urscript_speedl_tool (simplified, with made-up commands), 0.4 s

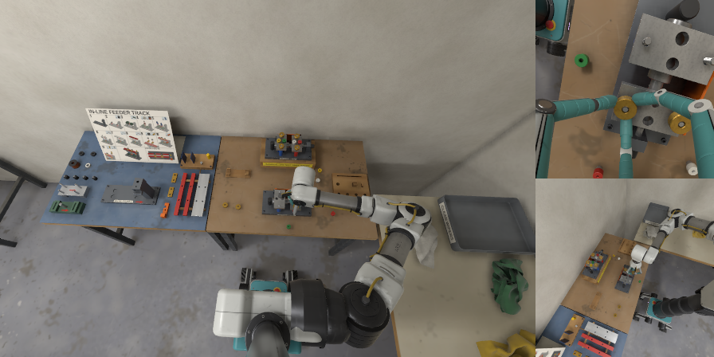R 131 1080 402, 0 100 0, 29 0 96, 21, tips 0 -16 198, 16 7 199, -13 10 199. Base. Camera 1173, 0 89 45, 100 0 0

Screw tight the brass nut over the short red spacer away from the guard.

speedl(in_tool([0.000, -0.001, 0.000, -0.01, 0.00, 0.27]), a=5)
rq_move(220)
set_thumb([0.000, 0.000, 0.000])
set_index([-0.004, 0.001, -0.003])
set_middle([-0.001, -0.003, -0.003])
set_base([0.000, 0.000, 0.000])
